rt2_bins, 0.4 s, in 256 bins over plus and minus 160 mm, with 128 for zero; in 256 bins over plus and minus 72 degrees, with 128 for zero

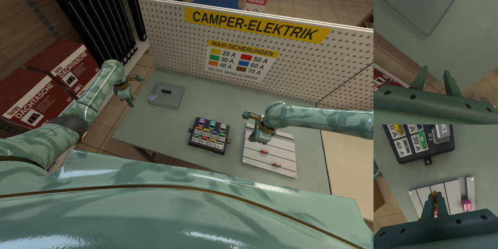R 373 -251 98, 0 1 -100, 99 -14 0, 8. L 482 383 96, 0 0 -100, -93 -37 0, 40. Base. Camera 82 11 684, 47 8 -88, 17 -99 0

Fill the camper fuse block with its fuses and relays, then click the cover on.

0 114 198 127 128 128 128 255 128 128 128 128 128 128 162 128 128 128
